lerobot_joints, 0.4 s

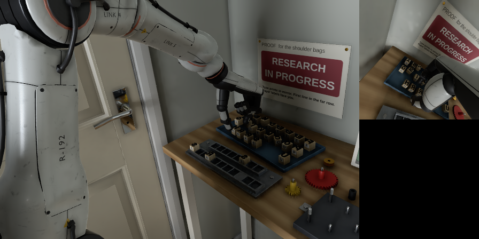R joints 8 14 105 -43 40 45, 669 -136 69, -1 2 -100, 76 -65 -2, 24, tips 21 34 177, 22 99 178, 9 61 105, -14 57 94, -30 55 84. Torso joints 421. Camera -93 -308 494, 80 39 -45, 36 -92 -15
{"j1.pos": 8.2, "j2.pos": 13.7, "j3.pos": 104.9, "j4.pos": -43.0, "j5.pos": 40.0, "j6.pos": 45.2, "grip.pos": 18, "thumb_x.pos": 20.8, "thumb_y.pos": 34.4, "thumb_z.pos": 176.9, "index_x.pos": 21.7, "index_y.pos": 98.7, "index_z.pos": 177.9, "middle_x.pos": 9.0, "middle_y.pos": 61.4, "middle_z.pos": 105.4, "ring_x.pos": -14.0, "ring_y.pos": 57.0, "ring_z.pos": 93.7, "little_x.pos": -30.1, "little_y.pos": 55.3, "little_z.pos": 84.4, "t1.pos": 421.2}

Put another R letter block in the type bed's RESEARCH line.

{"j1.pos": 7.9, "j2.pos": 16.2, "j3.pos": 103.2, "j4.pos": -46.6, "j5.pos": 39.6, "j6.pos": 48.8, "grip.pos": 18, "thumb_x.pos": 20.9, "thumb_y.pos": 34.4, "thumb_z.pos": 176.9, "index_x.pos": 20.6, "index_y.pos": 98.0, "index_z.pos": 177.7, "middle_x.pos": 8.8, "middle_y.pos": 61.7, "middle_z.pos": 106.0, "ring_x.pos": -14.1, "ring_y.pos": 57.1, "ring_z.pos": 93.9, "little_x.pos": -29.7, "little_y.pos": 55.2, "little_z.pos": 84.3, "t1.pos": 421.2}
